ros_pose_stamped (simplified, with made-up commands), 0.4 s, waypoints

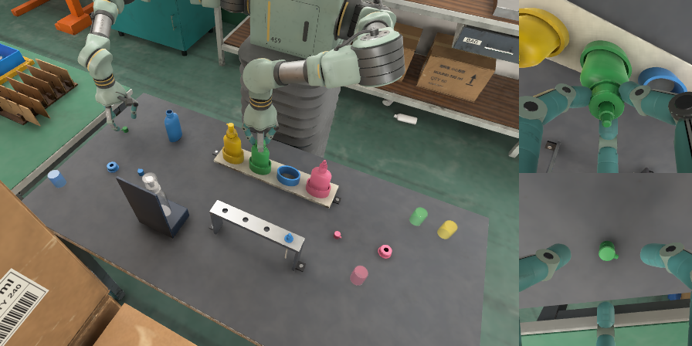R 433 -481 56, 0 0 -100, 79 -61 0, 69, tips 0 -42 147, 37 21 147, -37 22 147. L 385 37 134, 0 1 -100, -82 58 0, 25, tips 0 22 147, 15 -13 146, -18 -7 147. Base. Camera 1011 325 861, -56 -26 -79, -43 90 1
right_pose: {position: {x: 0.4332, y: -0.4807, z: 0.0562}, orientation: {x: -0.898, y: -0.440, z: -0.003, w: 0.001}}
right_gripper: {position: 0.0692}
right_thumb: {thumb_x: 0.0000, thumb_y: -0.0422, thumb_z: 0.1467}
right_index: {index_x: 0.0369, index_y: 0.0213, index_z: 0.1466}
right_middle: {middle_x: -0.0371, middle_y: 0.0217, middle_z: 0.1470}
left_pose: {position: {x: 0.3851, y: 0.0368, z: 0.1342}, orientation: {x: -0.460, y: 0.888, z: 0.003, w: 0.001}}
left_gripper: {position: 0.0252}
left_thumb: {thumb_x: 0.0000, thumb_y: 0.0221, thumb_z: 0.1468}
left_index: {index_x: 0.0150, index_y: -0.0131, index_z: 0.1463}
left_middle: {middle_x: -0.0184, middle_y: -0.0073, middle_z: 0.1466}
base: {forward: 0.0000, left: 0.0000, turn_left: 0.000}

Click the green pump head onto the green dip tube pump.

right_pose: {position: {x: 0.4361, y: -0.4765, z: 0.0206}, orientation: {x: -0.898, y: -0.440, z: -0.002, w: 0.001}}
right_gripper: {position: 0.0307}
right_thumb: {thumb_x: 0.0000, thumb_y: -0.0221, thumb_z: 0.1467}
right_index: {index_x: 0.0195, index_y: 0.0115, index_z: 0.1467}
right_middle: {middle_x: -0.0193, middle_y: 0.0107, middle_z: 0.1471}
left_pose: {position: {x: 0.3858, y: 0.0369, z: 0.1363}, orientation: {x: -0.455, y: 0.891, z: 0.003, w: 0.001}}
left_gripper: {position: 0.0367}
left_thumb: {thumb_x: 0.0000, thumb_y: 0.0290, thumb_z: 0.1470}
left_index: {index_x: 0.0225, index_y: -0.0157, index_z: 0.1466}
left_middle: {middle_x: -0.0239, middle_y: -0.0123, middle_z: 0.1468}
base: {forward: 0.0000, left: 0.0002, turn_left: 0.000}
